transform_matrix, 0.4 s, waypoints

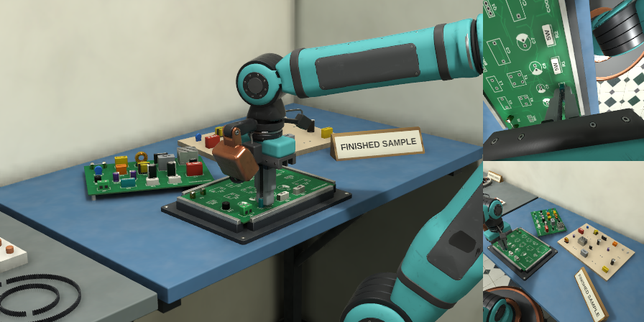R 285 67 47, 0 0 -100, -100 9 0, 7. Base. Camera -585 1161 601, 61 -72 -33, -77 -64 -1
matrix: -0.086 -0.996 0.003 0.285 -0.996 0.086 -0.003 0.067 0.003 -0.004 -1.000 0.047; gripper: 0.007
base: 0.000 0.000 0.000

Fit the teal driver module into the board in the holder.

matrix: -0.086 -0.996 0.004 0.284 -0.996 0.086 -0.003 0.066 0.003 -0.004 -1.000 0.045; gripper: 0.022
